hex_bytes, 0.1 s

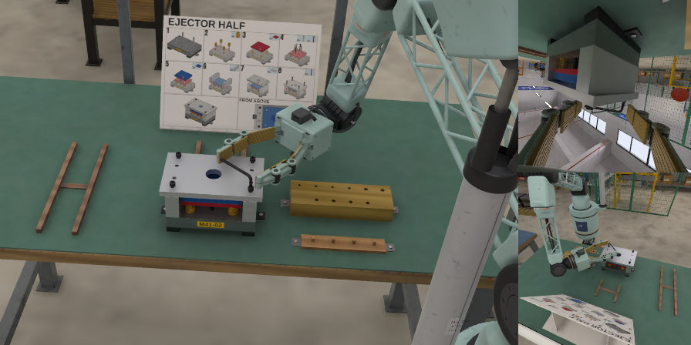R 12 917 1161, -70 -1 -72, 72 -1 -70, 110. Base. Camera 1069, 3 63 78, 100 -5 0

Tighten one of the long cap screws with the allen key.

7F47FD7F4800800800606800800800
